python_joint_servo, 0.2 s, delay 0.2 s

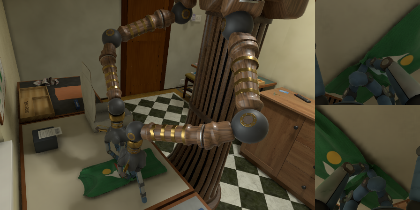R joints 4 73 -124 82 76 -48 -101, 553 133 798, -1 12 -99, -99 -14 0, 0, tips 0 -7 177, 146 0 157, -1 13 179, 26 0 113. L joints 70 58 -120 103 55 -67 -126, 533 279 798, 2 -12 -99, 99 14 0, 1, tips 0 7 177, 146 0 157, 0 -13 179, 26 0 114. Torso joints 502. Base. Camera 759 968 1568, -38 -80 -47, -92 38 9
right.servo_j([0.065, 1.270, -2.163, 1.427, 1.322, -0.843, -1.754])
right.gripper.move(0.000)
right.move_thumb(0.000, -0.007, 0.177)
right.move_index(0.146, 0.000, 0.157)
right.move_middle(-0.001, 0.013, 0.179)
right.move_ring(0.026, 0.000, 0.113)
left.servo_j([1.224, 1.021, -2.093, 1.800, 0.955, -1.166, -2.196])
left.gripper.move(0.001)
left.move_thumb(0.000, 0.007, 0.177)
left.move_index(0.146, 0.000, 0.157)
left.move_middle(0.000, -0.013, 0.179)
left.move_ring(0.026, 0.000, 0.114)
torso.move(0.502)
base.move(0.000, 0.000, 0.000)

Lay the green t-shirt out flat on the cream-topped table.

right.servo_j([0.076, 1.303, -2.156, 1.467, 1.336, -0.859, -1.743])
right.move_thumb(0.000, -0.003, 0.174)
right.move_index(0.145, 0.000, 0.158)
right.move_middle(0.000, 0.003, 0.174)
right.move_ring(0.025, 0.000, 0.113)
left.servo_j([1.226, 1.044, -2.078, 1.844, 0.964, -1.197, -2.173])
left.gripper.move(0.000)
left.move_thumb(0.000, 0.002, 0.174)
left.move_index(0.145, 0.000, 0.157)
left.move_middle(0.000, -0.003, 0.174)
left.move_ring(0.025, 0.000, 0.113)
torso.move(0.504)
